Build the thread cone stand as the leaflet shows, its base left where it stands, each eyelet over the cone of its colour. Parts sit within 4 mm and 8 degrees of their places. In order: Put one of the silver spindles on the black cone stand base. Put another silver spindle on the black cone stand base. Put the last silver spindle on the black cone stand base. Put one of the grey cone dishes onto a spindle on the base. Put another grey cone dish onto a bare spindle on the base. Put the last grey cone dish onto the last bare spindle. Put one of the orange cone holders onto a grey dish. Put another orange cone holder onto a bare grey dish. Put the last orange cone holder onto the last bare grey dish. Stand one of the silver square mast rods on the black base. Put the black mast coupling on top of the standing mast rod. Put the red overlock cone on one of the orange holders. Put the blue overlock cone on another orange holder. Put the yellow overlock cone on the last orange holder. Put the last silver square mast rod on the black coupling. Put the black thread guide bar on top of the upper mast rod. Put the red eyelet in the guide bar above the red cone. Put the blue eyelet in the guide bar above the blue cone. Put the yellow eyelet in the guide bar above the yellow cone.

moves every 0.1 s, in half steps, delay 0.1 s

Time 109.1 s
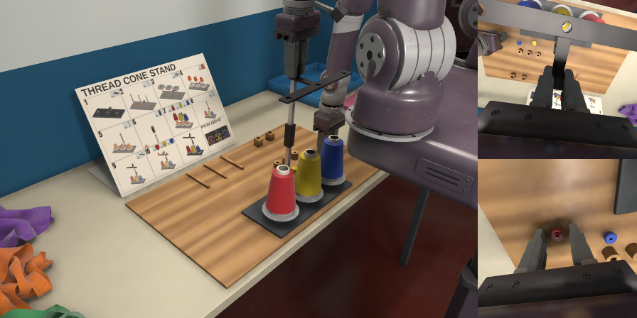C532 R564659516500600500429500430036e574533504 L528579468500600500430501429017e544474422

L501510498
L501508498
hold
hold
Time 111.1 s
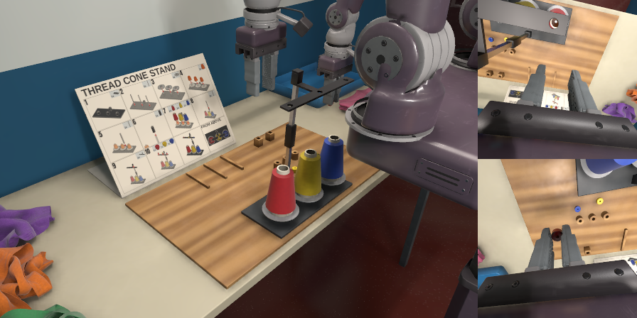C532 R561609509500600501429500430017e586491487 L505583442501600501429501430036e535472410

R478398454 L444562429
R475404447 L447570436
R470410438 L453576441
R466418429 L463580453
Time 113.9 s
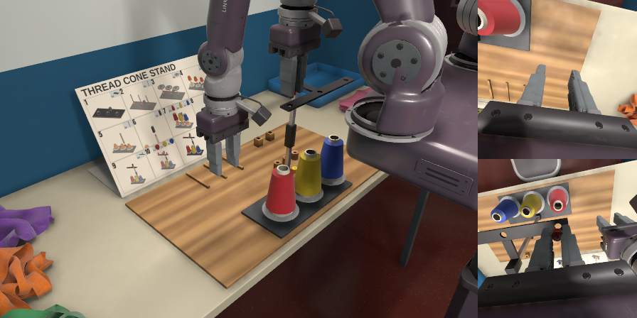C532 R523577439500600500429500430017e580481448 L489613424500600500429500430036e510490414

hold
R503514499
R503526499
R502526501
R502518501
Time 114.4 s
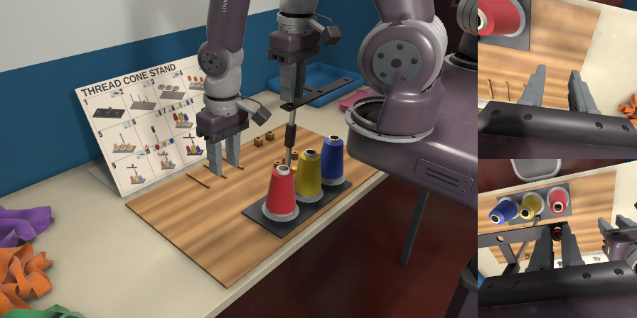C532 R523582439500600500429500430017e578483447 L489613424500600500429500430036e510490414

R504510502
hold
hold
hold
hold
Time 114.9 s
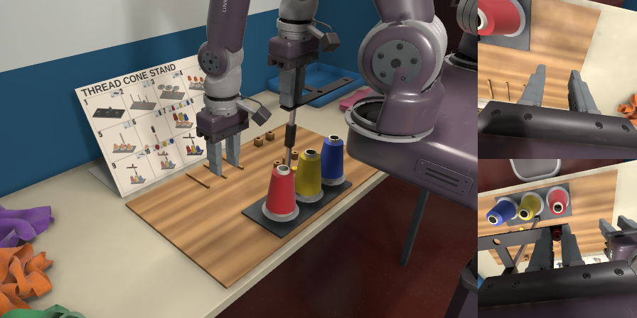C532 R523583439500600500429500430017e577484447 L489613424500600500429500430036e510490414

R503498499500500500519
hold
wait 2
R504496500 L503500504
R508476506 L495504520
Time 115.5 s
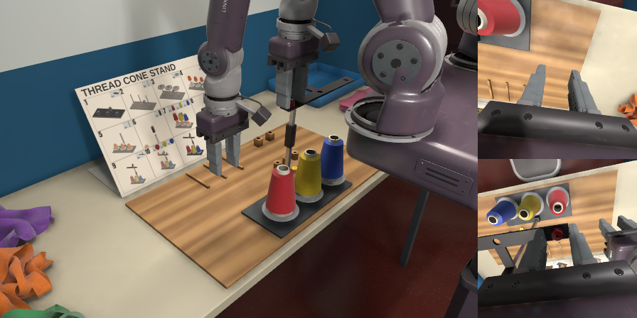C532 R523583439500600500429500430036e577483447 L489613424500600500429500430036e510491414

R519456516 L486512542
R542454541 L480520568500498500500
R565464563 L474524588
R578482577 L477526596499498502500
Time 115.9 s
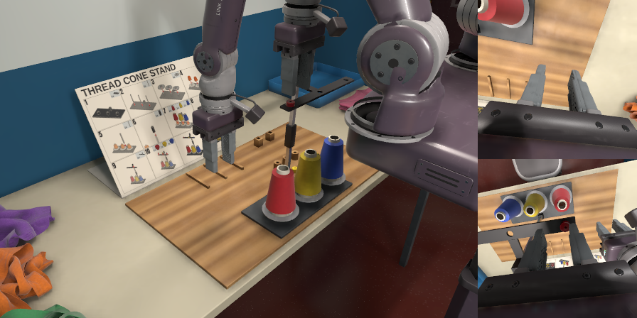C532 R528575444499600500429500430036e587477452 L486617435501600500430500429036e507497423

R582498581 L480528599
R584508582 L485530602502498501500
R585512580e549482527 L489530602
R583512579501500498500 L498528602502498501500
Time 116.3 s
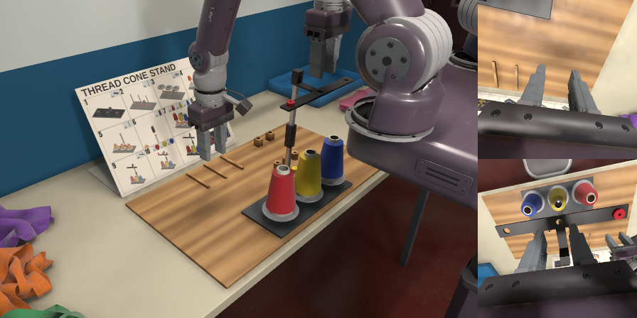C532 R546575461499600500429499430036e600472458 L481623456500600499431500428036e507507436

R583514579 L507530602502498501500
R585518580 L520530599502498501500
R585520580 L532530598
R582526579 L547528590504498502500
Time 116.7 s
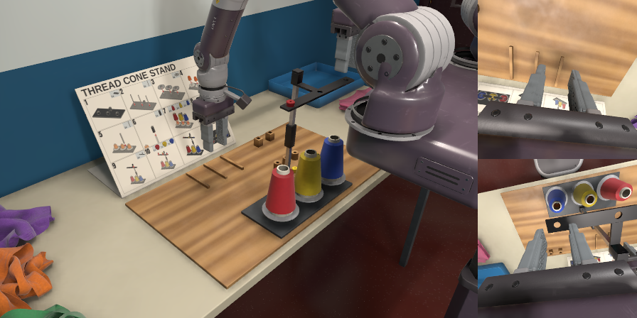C532 R563579478499600499429499430036e608471462 L484630478500600499432499427036e511519448

R580534578 L559530583
R575542573 L572528571502498501500
R573552570 L582528561
R565566562 L590528549503498499500
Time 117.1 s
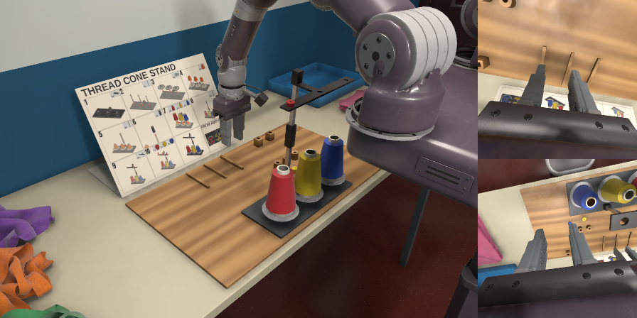C532 R577586493499600499429499430036e609472467 L495636493500600499433499426036e518525455

R556578553 L595530538503498499500
R542586541 L599530529
R530588529 L601530521500498500500
R518572513 L603528513
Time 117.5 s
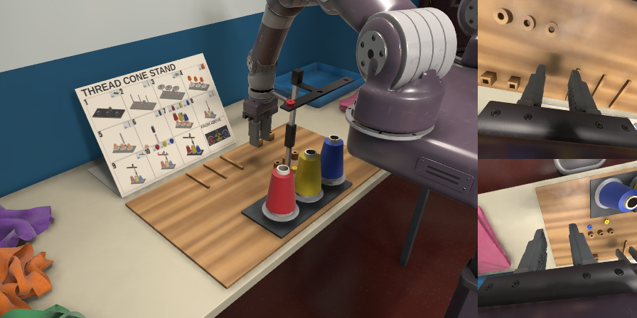C532 R590605505500600499429499430036e603484486 L517643503499600499434499425036e533532463

R508550502 L601528508501498498500
R504526497 L597528502501498498500
L588524499
L566518497
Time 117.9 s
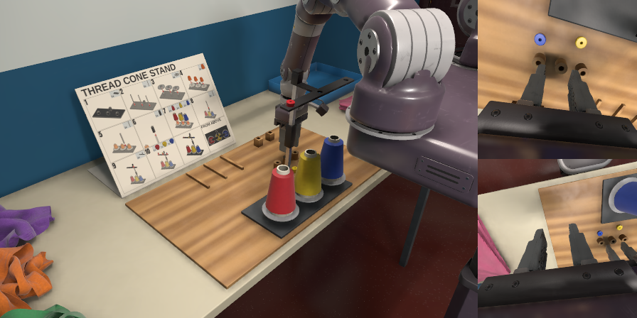C532 R592614506500600499429500430036e600489491 L536649505499600499435499424036e543535465

L546512498
L523504498
hold
L499498497
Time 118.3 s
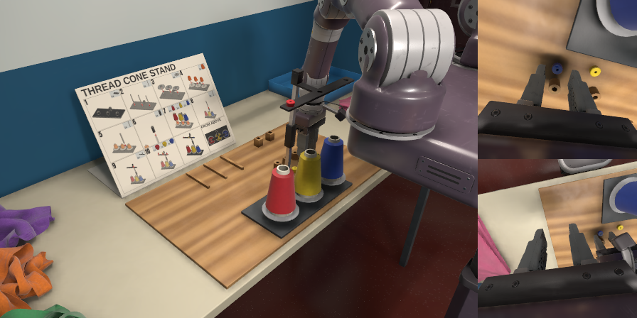C532 R592614506500600500429500430036e600489491 L547652505500600499435499424036e550537466

L499498497500498500500
hold
hold
hold
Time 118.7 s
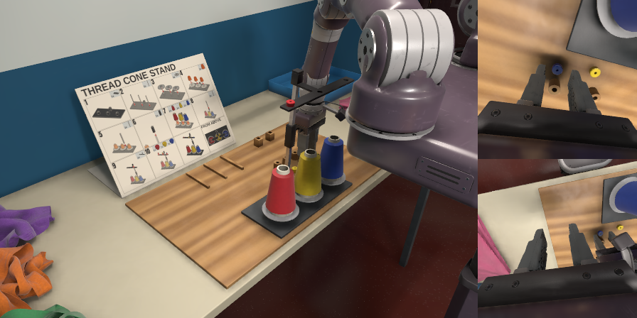C532 R592614506500600500429500430036e600489491 L547652505500600499435499424036e550537466

hold
R497498496 L497498496
R496496496
L497498496
hold
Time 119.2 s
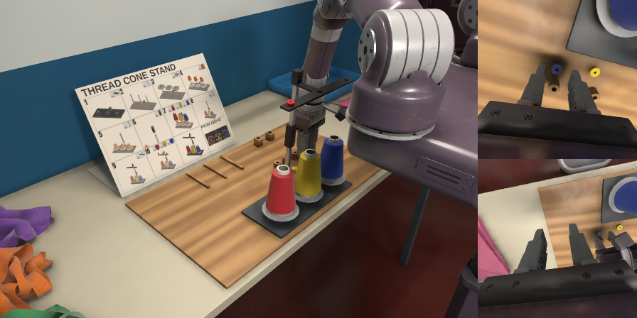C532 R591614506500600500429500430036e600489491 L546652505500600499435499424036e550537466

hold
hold
L501514498
L501528498503500499500
L501530498
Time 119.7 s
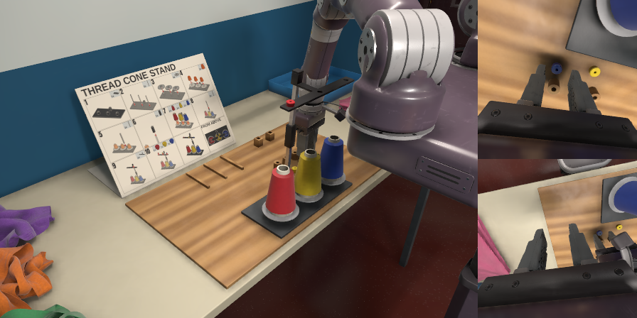C532 R591614506500600500429500430036e600489491 L546653505500600499435499424036e550538466

L501520498
L499510497
L499502497
hold
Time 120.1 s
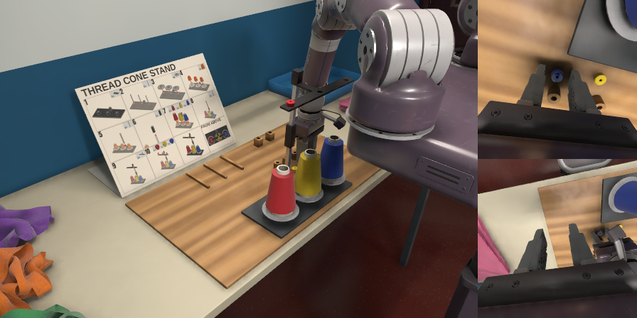C532 R591614506500600500429500430036e600489491 L546658505500600500435500424036e549543466

hold
L501498498500500500475
hold
hold
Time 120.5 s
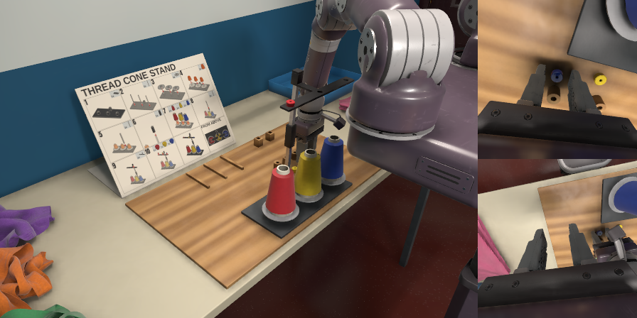C532 R591614506500600500429500430036e600489491 L547658505500600500435500424017e550543466

hold
L499494497
L499474497500500500493
L499450497500500500504
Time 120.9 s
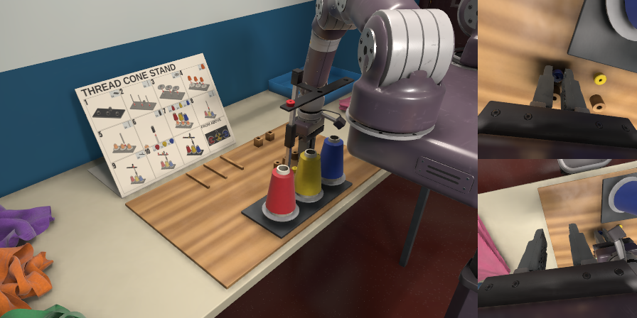C532 R591614506500600500429500430036e600489491 L546656505500600500435500424017e549541466

L502424496
L503404495
L504392491
L504390487497502501500
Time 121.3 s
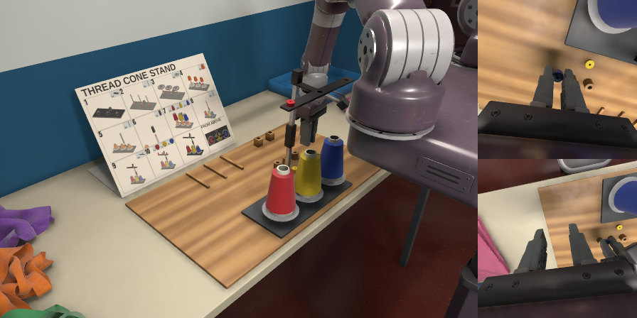C532 R591614506500600500429500430036e600489491 L547637504500600501435501424017e550523464

L505392485
L507392481498502499500
L508392475
L511394470498502499500
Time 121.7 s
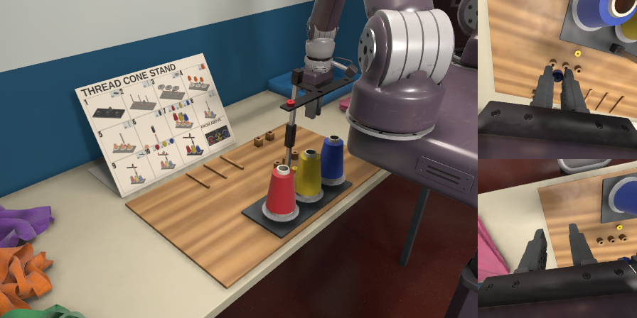C532 R591614506500600500429500430036e600489491 L548615500500600501434501425017e551504456

L514396462498504499500
L517400457
L520402452497504501500
L520406445497504501500
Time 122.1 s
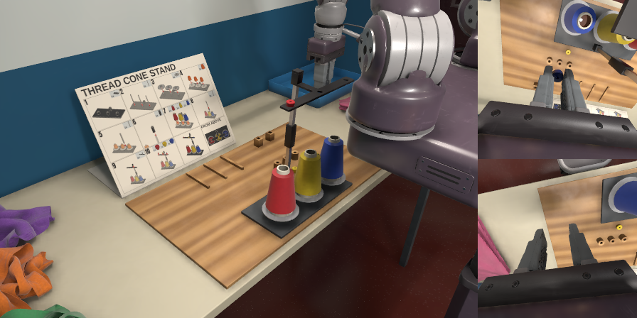C532 R591614506500600500429500430036e600489491 L551596493500600501433501426017e553491446

L524410438498504499500
L526416435498506499500
L525430432497506501500
L522452437497506501500
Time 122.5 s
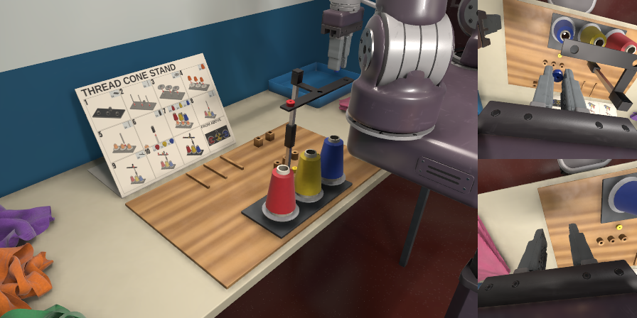C532 R591614506500600500429500430036e600489491 L556577479500600501430500429017e556475426

L515486456
L510514476
L504518491
hold
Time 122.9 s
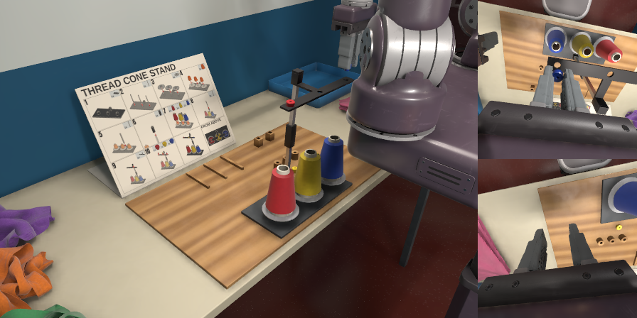C532 R591614506500600500429500430036e600489491 L559577473499600500429499430017e557473422

hold
hold
L501512494
L503526495
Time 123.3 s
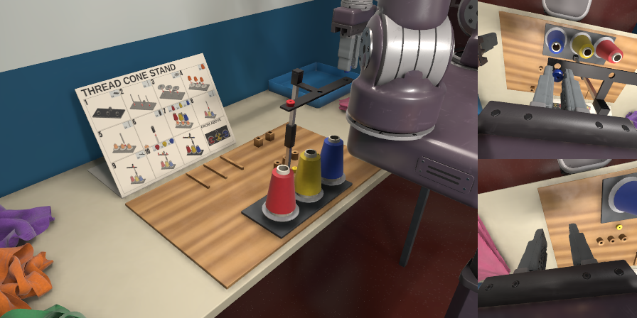C532 R591614506500600500429500430036e600489491 L559578473500600500429499430017e557473423

L501528498
L501520498
L499510497
hold
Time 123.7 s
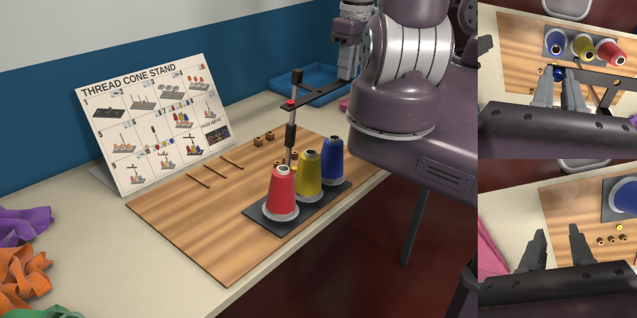C532 R591614506500600500429500430036e600489491 L559583473500600500429499430017e557475425

hold
hold
R501498498500500500494 L501498498501500498523
hold
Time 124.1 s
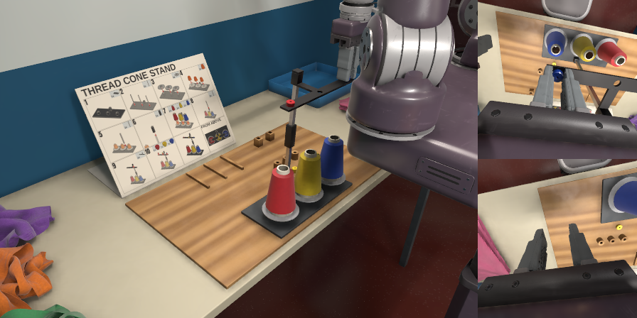C532 R591614506500600500429500430030e600489491 L559583473500600500429500430034e557475425

hold
hold
R487496494500502500500 L497488496
R468490488500504500500 L490466497
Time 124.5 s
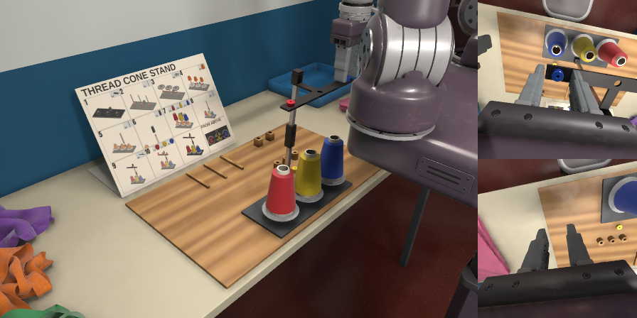C532 R591614506500600500429500430030e600489491 L559583473500600500429500430040e557475425

R444484483500508500500 L467452495
R419478478500512500500 L434452489
R403474474500514500500 L408462488
R398474472500514500500 L394478488
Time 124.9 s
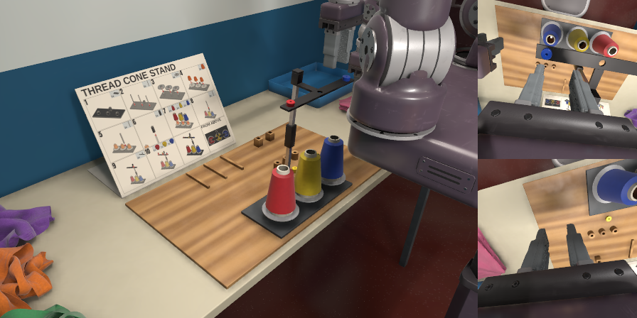C532 R575609502501600500423501436030e592487484 L547573471501600500429501430040e552471419

R398476472499514502500 L392490489
R397478473499514502500 L390498488
R397486473499514502500 L390504488
R397498473499514502500 L390504488501500503500
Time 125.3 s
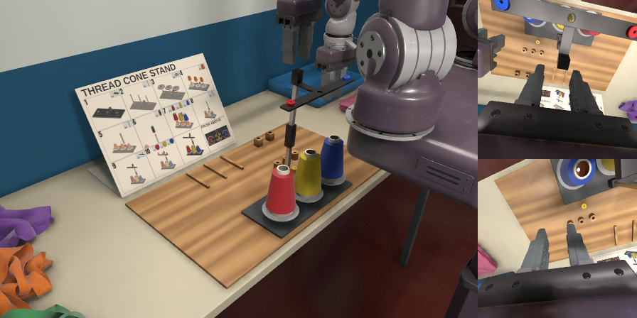C532 R553605497501600500417501444030e582488479 L523572469501600500429501430040e543472419

R409524477499512502500 L393504487
R431556481499510502500 L399504488
R457582488 L418504490
R485598495 L441502493
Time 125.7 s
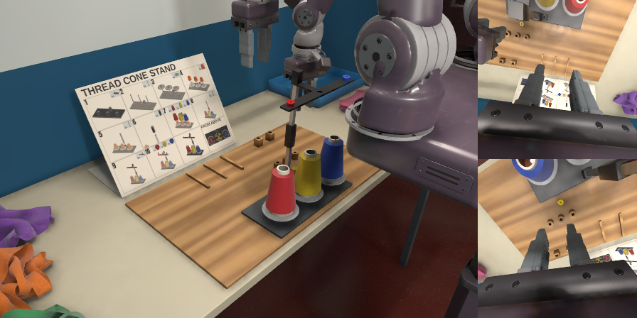C532 R538613494501600500413501450030e573495478 L504573467501600500429501430040e536474421

R501606498 L467500495
R505606498 L488498496
R505604498
R503596499
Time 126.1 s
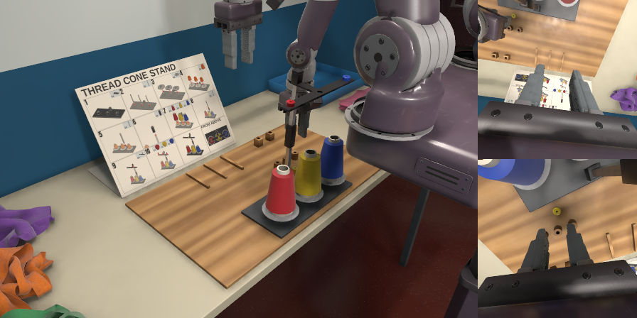C532 R537638493501600500413501450030e561517481 L497573467500600500429500430040e532476421

R503582499
R504558502
R504534502
hold
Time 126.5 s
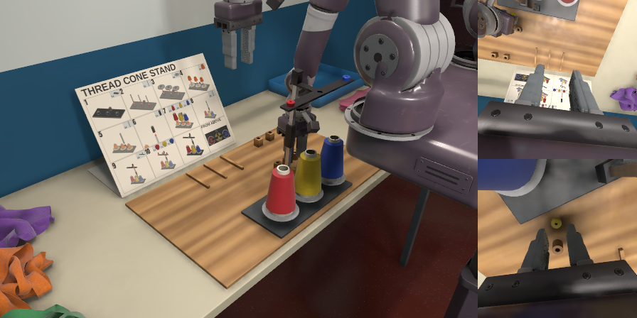C532 R537652494501600500413500450030e558529483 L497573467500600500429500430040e532476421

R503502499
hold
hold
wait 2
R504498500 L504498502
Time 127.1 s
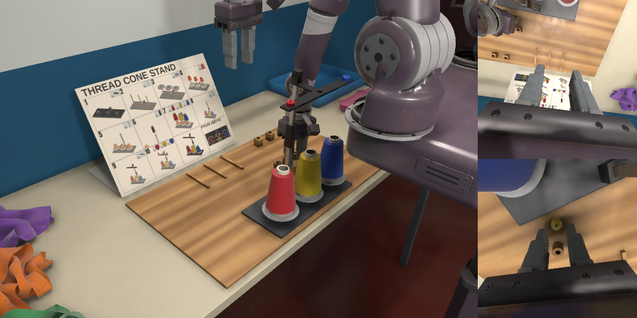C532 R537652494500600500413500450030e558530483 L497573467500600500429500430040e531476421

hold
hold
hold
R500514500500502500500 L503500499
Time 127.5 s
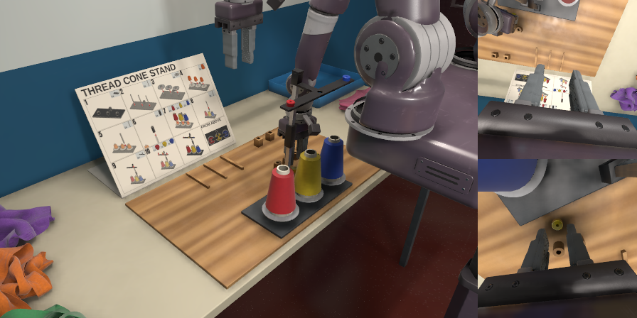C532 R537652494500600500413500450030e559529483 L497573467500600500429500430040e532476422

R500528500
R502530501
R503522499
R503512499
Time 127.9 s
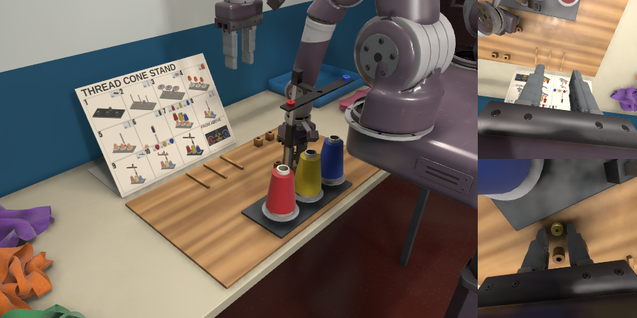C532 R537658494500600500413500451030e558535484 L497573467500600500429500430040e532476422

hold
hold
R501498498502500501481
hold
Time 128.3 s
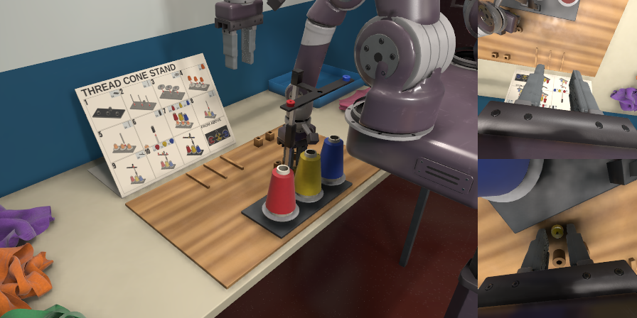C532 R537659494500600500413500451016e558536483 L498573467500600500429500430040e532476422

R503498499500500500500
hold
R500494500500500500494
R500474500
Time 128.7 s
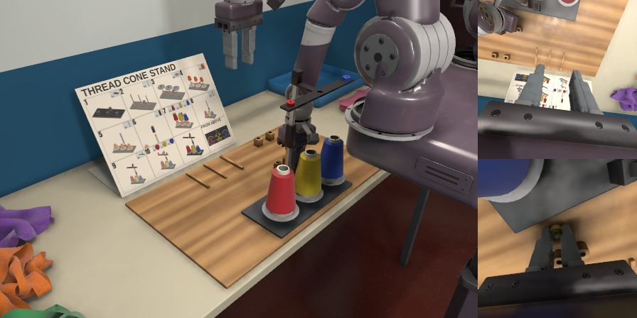C532 R537658494500600500413500451016e558535483 L497573467500600500429500430040e532476422

R501448498
R503418499
R503400499
R503388499
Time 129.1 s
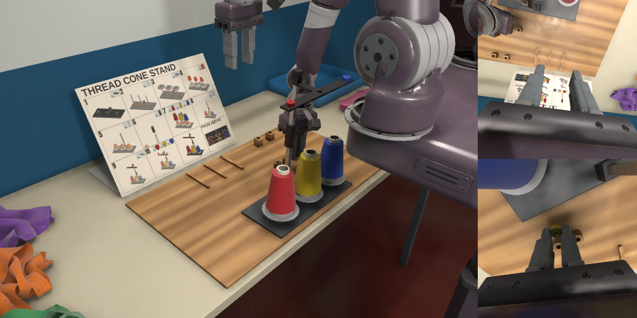C532 R537643494499600501413500451016e561521482 L497573467500600500429500430040e532476422

R501386498
R500384500
R500384500
R501384498
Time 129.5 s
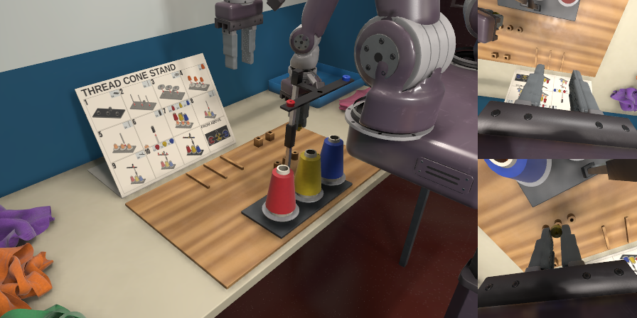C532 R537619494499600501413500451016e569501479 L498573467500600500429500430040e531476422

R501386498
R501386498498500499500
R502384496
R504390484498496499500
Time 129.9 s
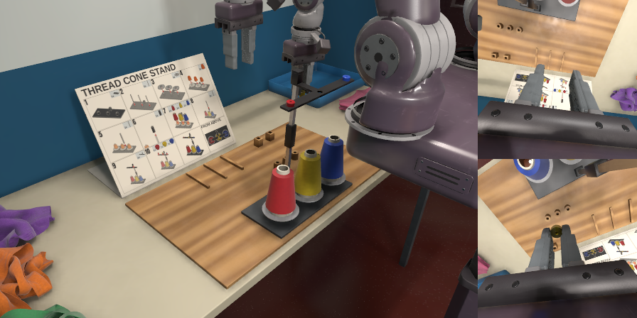C532 R537594494499600500413499451016e580485474 L498573467500600500429500430040e531476422

R504396464499492497500
R507410436499488497500
R509428415500484500500
R511446401500480500500
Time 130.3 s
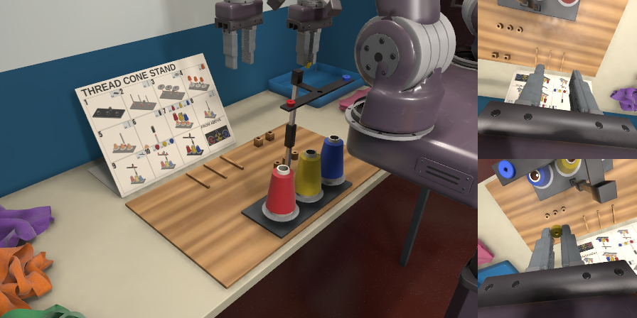C532 R538577484500600501416500445016e588477468 L498573467500600500429500430040e531476422

R511462396498478499500
R511488398496478498500
R511512410498480499500
R507530441498488499500
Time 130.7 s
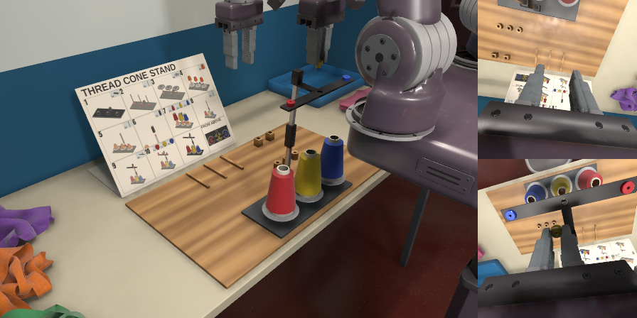C532 R540572461500600501427501432016e595473457 L498573467500600500429500430040e531476422

R504534473498494499500
R503524490
hold
hold
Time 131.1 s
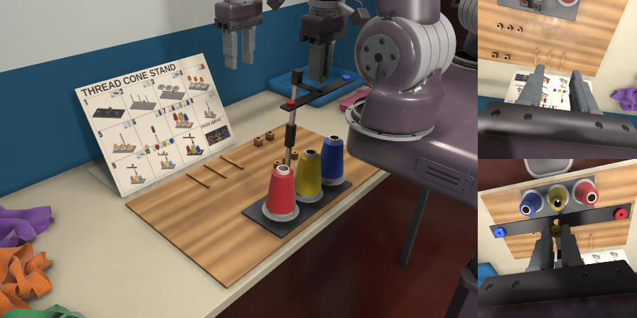C532 R540577457500600500429500430016e592475456 L497573467500600500429500430040e531476422

hold
hold
R501514498
R501528498
R503528499
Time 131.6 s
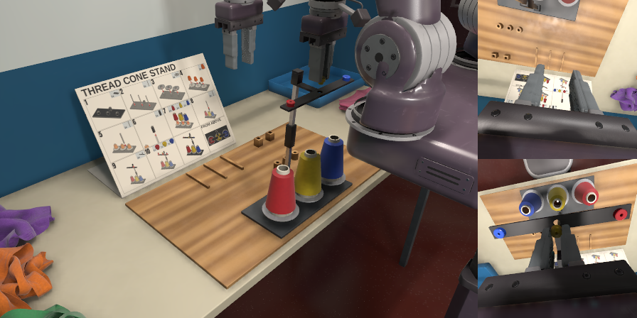C532 R540578457500600500429500430016e591475456 L498573467500600500429500430040e531476422

R503520499499500502500
R503510499
hold
hold
